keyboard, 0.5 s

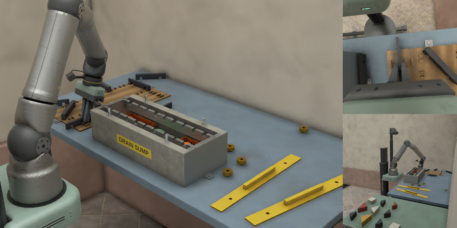R -318 756 1622, -23 95 -21, -69 -1 72, 8. Base. Camera 777, -1 42 91, 100 2 0

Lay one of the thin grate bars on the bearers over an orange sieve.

> d26 r71 s14 x8
